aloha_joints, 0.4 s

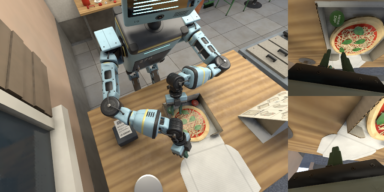R joints 104 23 -80 75 54 -64 23, 707 -112 84, 54 13 -83, -48 86 -18, 0. L joints 103 11 -81 108 48 -96 69, 490 -36 115, 47 -9 -88, 35 93 9, 33. Torso joints 385. Base. Camera 707 -316 835, -48 19 -86, 43 90 -4
[1.790, 0.195, -1.408, 1.891, 0.843, -1.681, 1.201, 0.30, 1.815, 0.407, -1.392, 1.310, 0.947, -1.124, 0.406, 0.00, 0.385, 0.000, 0.000, 0.000]

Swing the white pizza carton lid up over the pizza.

[1.758, 0.067, -1.410, 1.771, 0.724, -1.695, 1.413, 0.30, 1.813, 0.535, -1.487, 1.402, 0.854, -0.873, -0.046, 0.00, 0.385, 0.000, 0.000, 0.000]
